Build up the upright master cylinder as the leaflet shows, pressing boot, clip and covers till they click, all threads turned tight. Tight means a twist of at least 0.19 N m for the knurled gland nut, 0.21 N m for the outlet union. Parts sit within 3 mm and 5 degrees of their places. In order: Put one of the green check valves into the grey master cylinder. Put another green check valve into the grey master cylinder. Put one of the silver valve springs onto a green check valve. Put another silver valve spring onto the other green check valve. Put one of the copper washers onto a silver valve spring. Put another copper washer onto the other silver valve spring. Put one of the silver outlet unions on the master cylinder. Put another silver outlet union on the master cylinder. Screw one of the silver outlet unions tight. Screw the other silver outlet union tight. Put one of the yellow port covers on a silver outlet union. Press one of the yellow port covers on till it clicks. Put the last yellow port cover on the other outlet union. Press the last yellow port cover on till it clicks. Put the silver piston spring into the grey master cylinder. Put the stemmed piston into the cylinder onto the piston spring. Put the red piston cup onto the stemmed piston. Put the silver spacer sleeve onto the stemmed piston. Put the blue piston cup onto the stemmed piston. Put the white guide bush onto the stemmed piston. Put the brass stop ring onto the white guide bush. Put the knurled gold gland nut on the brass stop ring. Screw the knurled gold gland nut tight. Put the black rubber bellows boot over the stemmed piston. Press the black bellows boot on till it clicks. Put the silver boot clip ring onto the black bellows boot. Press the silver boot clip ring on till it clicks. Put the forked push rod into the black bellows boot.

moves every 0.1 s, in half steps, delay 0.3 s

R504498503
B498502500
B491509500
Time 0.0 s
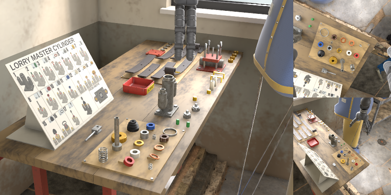C525 R527573497500600499496499400152t500408677i515590678m485590678e526463606

R504498501 B482518500
B474526500
B467533500
B461538500
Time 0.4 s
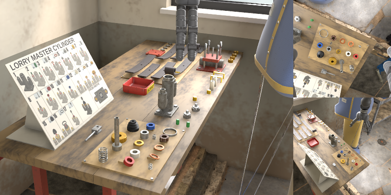C525 R529573495501600499496499400152t500408677i515590678m485590678e528463604

B457543500
B454546501
B453547501
B454545500
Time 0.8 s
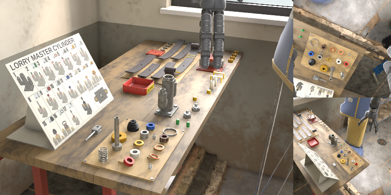C525 R544573479501600499496499400152t500408677i515590678m485590678e541464589

B457542500
B461538501
B468532500
B476525500
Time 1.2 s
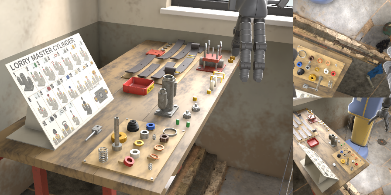C525 R563572459500600499496499400152t500408677i515590678m485590678e559464570

B484516500
B492508500
hold
hold
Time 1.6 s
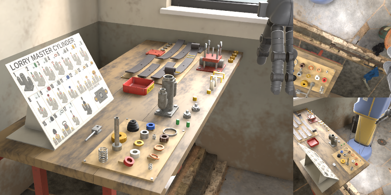C525 R574573445501600500496500400152t500408677i515590678m485590678e572464555

hold
hold
hold
hold
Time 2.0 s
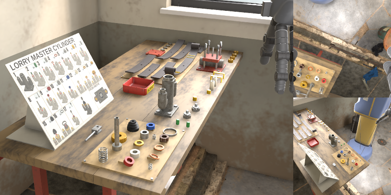C525 R575573445501600499496499400152t500408677i515590678m485590678e574464553

hold
hold
R492504525t500507500i500493500m500493500e511478522
R482512552500498500500t500512500i500488500m500488500e513472547
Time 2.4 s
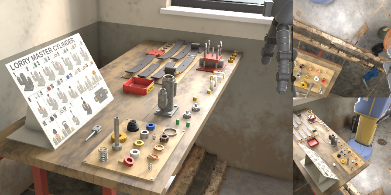C525 R576573445500600499496499400152t500408677i515590678m485590678e574464553

R474516575t500511500i500489500m500489500e499488567
R468518584500496500500t500509499i500490499m500490499
R466518588500496500500t500507499i500489499m500489499
R466522586500496500500t500506500i500489500m500489500
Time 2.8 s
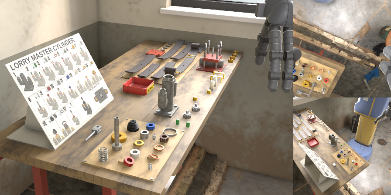C525 R573575452500600500497500400140t500418677i515580679m485580679e576460557

R468522586502496500500t500506500i500488500m500488500e492508576
R468520586502496500500t500507500i500488500m500488500e496506572
R468518584502496500500t500508500i500488500m500488500e496508574
R468520584502496500500t500508500i500488500m500488500e498512575
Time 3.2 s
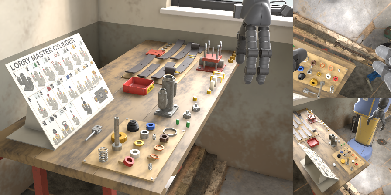C525 R565579471501600499500499400118t500427677i515567678m485567678e573462575

R466522586502496500500t500509500i500488500m500488500e500514573
R466522586502496500500t500509500i500488500m500488500e502514573
R466520584502496500500t500510500i500495500m500495500e503514571
R468520584502496500500t500509500i500495500m500495500e505516570
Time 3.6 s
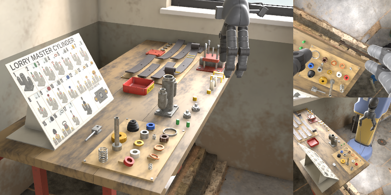C525 R558584490501600499503499400094t500436677i515552678m485552678e573463591

R468520586502496500500t500510500i500496500m500496500e509516570
R468520586502496502500t500512500i500496500m500496500e511516569
R468520586502496502500t500508499i500493499m500493499e512516567
R466520584502496500500t500502500i500499500m500499500e512516565
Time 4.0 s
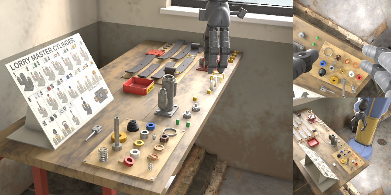C525 R550589508501600499506499400074t500448677i515544678m485544678e574466607

R466520584502496500500t500506499i500496499m500496499
R468520586502496500500t500501500i500502500m500502500
R471518582502496500500e509536568
R471516576502496500500i500502501m500502501e508534562
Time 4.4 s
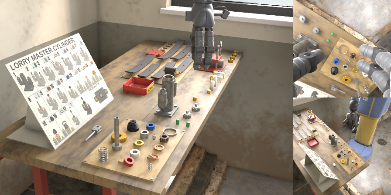C525 R543594527500600499509499400060t500456676i515539678m485539678e577469622

R473516567e510524548
R479512553502498502500e510514536
R491506529
R498500510
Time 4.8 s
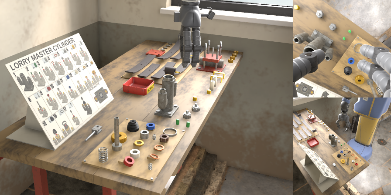C525 R536598545501600499512499401060t500458676i515540678m485540678e580475636

hold
hold
hold
hold
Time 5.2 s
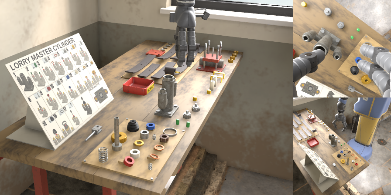C525 R533600551500600500513500401060t500458676i515540678m485540678e581477641

R505496497
R505494495
hold
hold
hold
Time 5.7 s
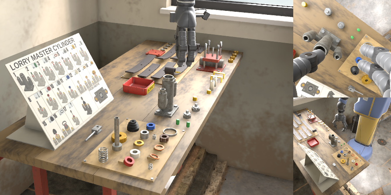C525 R533600551500600500513500401060t500458676i515540678m485540678e581477641

R504526488t500507501i500492500m500492500
R505554479t500512501i500488500m500488500
R505576470t500512500i500488500m500488500e461544476
R505584466t500513500i500487500m500487500e460548471
R508590465t500505499i500496499m500496499e456556471
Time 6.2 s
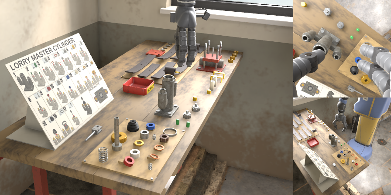C525 R534601550500600500513500401057t500459676i515539678m485539678e580478640

R507588467t500516495i500488496m500488496e458560473
R507586467t500503499i500498499m500498499e460560471
R507584469t500512496i500490498m500490498e464560474
R507574471t500496502i500501502m500501502e468554475
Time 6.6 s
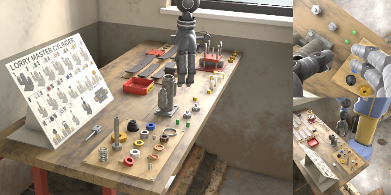C525 R534619543500600500512500401028t500474677i515525678m485525678e571488634

R506562475t500505499i500497500m500497500e473548477
R505548481t500494503i500504502m500504502e481540483
R505536485500498500500
R504518490
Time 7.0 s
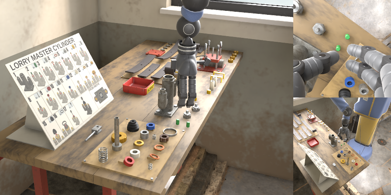C525 R535638537500600500512500401011t500484674i515517676m485517676e563499627

R503506496
hold
hold
R510510502
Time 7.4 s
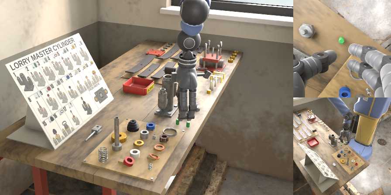C525 R536646534500600500513500401020t500478676i515521678m485521678e560505623

R516526503
R515532505
R512530502
R508526501
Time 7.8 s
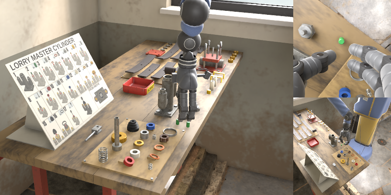C525 R536647534500600500513500401020t500478677i515521678m485521678e560506623

R504522499e494516497
R502512498
hold
hold
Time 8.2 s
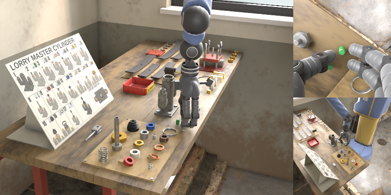C525 R539654535500600500513500401020t500478677i515521678m485521678e559511624

R502498498t500505500i500496500m500496500
R504494499
Rt500505500i500495500m500495500
Rt500505500i500496500m500496500
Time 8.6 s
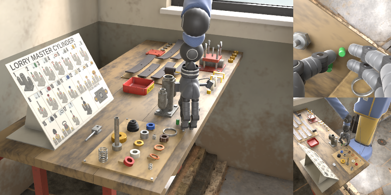C525 R539655535500600500513500401020t500478677i515520678m485520678e558511623

Rt500505500i500496500m500496500
Rt500505500i500495500m500496500
Rt500501500i500499500m500496500
Rt500499500i500501500m500496500
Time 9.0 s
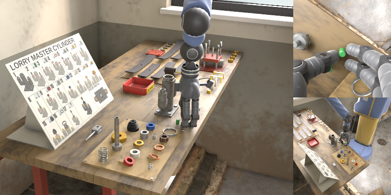C525 R539655535500600500513500401009t500484677i515516678m485516678e559511624

Rm500495500
Rt500502499i500498499m500501500
Rt500505498i500496499m500499499
Rt500507498i500495499m500499499
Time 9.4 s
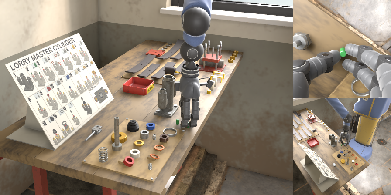C525 R539655535500600500513500401004t500486677i515515678m485510678e559511624

Rt500505498
Ri500494498
hold
Rt500503499
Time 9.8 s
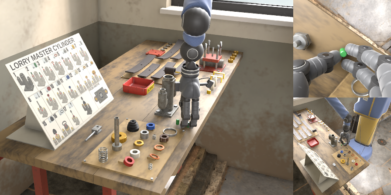C525 R539655535500600500513500401001t500488676i515514678m485509677e559511624

hold
hold
R500474498500490500500
R500448498500478500500
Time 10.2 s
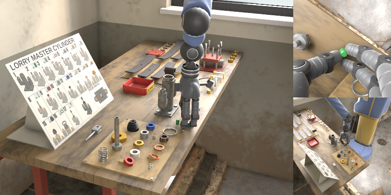C525 R539655535500600500513500401001t500488676i515514679m485508677e559511623

R500420498500462498500e519440505
R498408500501448496500e524428500
R485400508501440494500e531422509
R471404520499438494500e535428512
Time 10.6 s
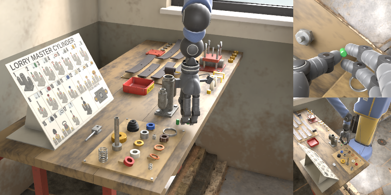C525 R539650535500600500521500402001t500488676i515514679m485508677e560507624

R448424536499436494500
R432448548499438494500
R429468549499444494500
R436480544499452496500e503500509
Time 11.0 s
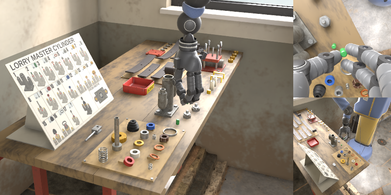C525 R536630537503600500559498419001t500488676i515514679m485508677e566491626

R452496533500464498500e494524513
R470508522500476500500e490530511
R486508510500488500500
hold
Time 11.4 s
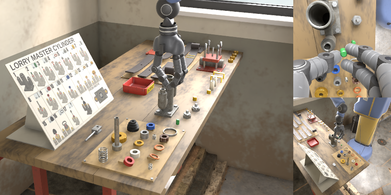C525 R521622547506600500586495450001t500488676i515514678m485508677e570485628

R502498498502500502500
hold
hold
hold
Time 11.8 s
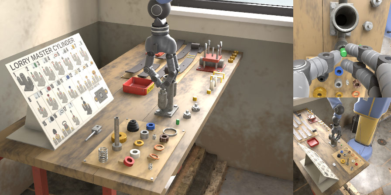C525 R517624551507600500591494460001t500488676i515514678m485508677e569489629

hold
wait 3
Ri500493497
R500500498
R500502498
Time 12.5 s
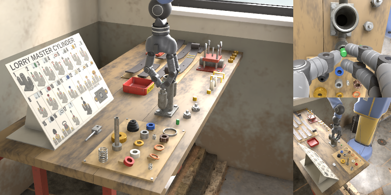C525 R517624551506600501591495460001t500488676i515514678m485508677e569489629

R500504498
R502504498
R502502498
R503502496
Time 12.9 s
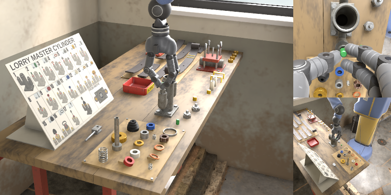C525 R516624551506600501591495460001t500488676i515514678m485508677e569489629

hold
R503502496
R500502498
R502502498
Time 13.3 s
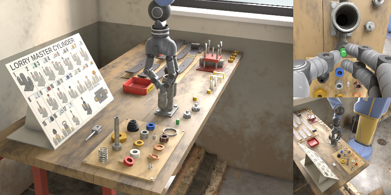C525 R516626551506600501591495460001t500488676i515514678m485508677e568490629

R502500498
hold
hold
Rt500502499i500495498
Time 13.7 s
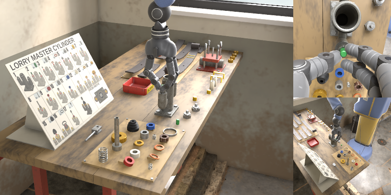C525 R516627551506600501591495460001t500488676i515514678m485508677e568490629

Rt500501500i500498499
Rt500499500i500501500m500501500
Rt500498500i500502500m500502500
Rt500497500i500503500m500504500
Rt500496500i500504500m500505500
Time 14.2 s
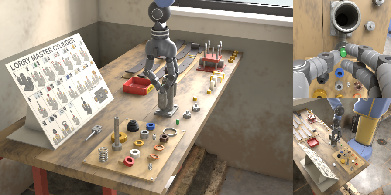C525 R516627551506600501591495460001t500487677i515514678m485508677e568491629

Rt500495500m500507501
Ri500501500
Rm500504501
hold
